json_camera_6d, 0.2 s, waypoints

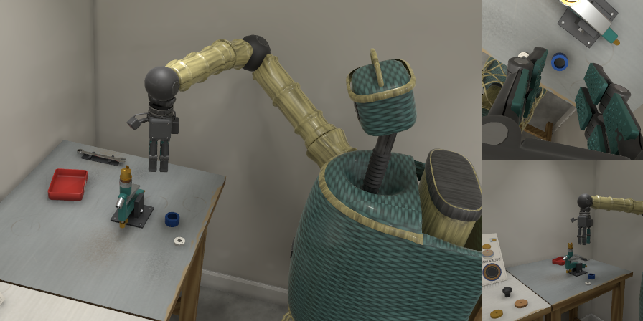R -226 -1 1448, -13 83 54, -13 -56 82, 44. Camera 1033, 13 -83 -54
{"arm": {"position": [-0.226, -0.001, 1.448], "rotation": [-0.983, -0.031, -0.181, -0.134, -0.555, 0.821], "gripper": 0.044}}

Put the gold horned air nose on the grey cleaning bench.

{"arm": {"position": [-0.265, -0.018, 1.419], "rotation": [-0.991, -0.136, -0.021, 0.056, -0.539, 0.841], "gripper": 0.044}}
